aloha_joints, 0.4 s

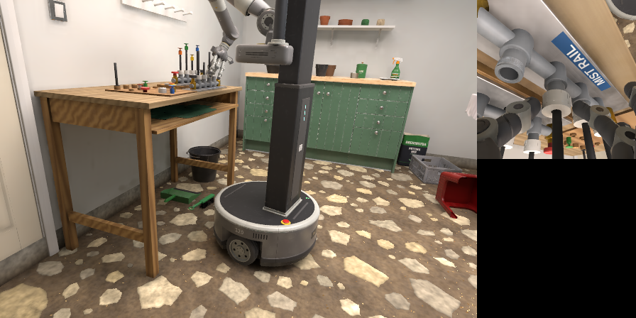R joints -18 54 -62 120 55 93 94, 511 -120 931, 24 44 -86, -84 54 5, 41, tips 0 -33 176, 30 95 177, 0 31 178, -30 94 176. Torso joints 802. Base. Camera -606 1357 999, 49 -81 -32, -85 -52 5
[-0.321, 0.934, -1.086, 2.102, 0.954, 1.620, 1.641, 0.27, 0.000, -0.033, 0.176, 0.030, 0.095, 0.177, 0.000, 0.031, 0.178, -0.030, 0.094, 0.176, 0.802, 0.000, 0.000, 0.000]

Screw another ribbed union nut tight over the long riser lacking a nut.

[-0.182, 0.942, -0.906, 1.800, 0.524, 1.706, 1.301, 0.28, 0.000, -0.034, 0.176, 0.030, 0.118, 0.162, 0.000, 0.032, 0.178, -0.030, 0.117, 0.162, 0.802, 0.000, 0.000, 0.000]
